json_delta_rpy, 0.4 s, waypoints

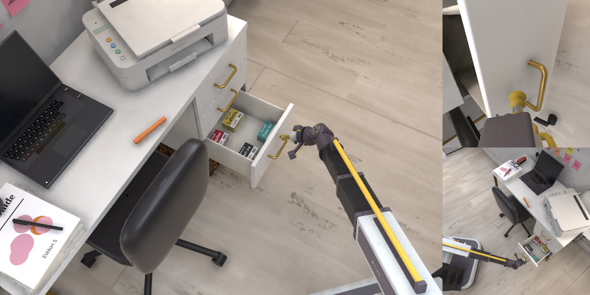R 103 -799 367, 52 -52 -68, -63 30 -72, 40. Camera 456 23 1852, -7 -49 -87, -97 24 -6

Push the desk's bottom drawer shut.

{"arm": {"position": {"x": 30.8, "y": -29.4, "z": -3.3}, "rotation": {"roll": -0.5, "pitch": -0.2, "yaw": 0.5}}}
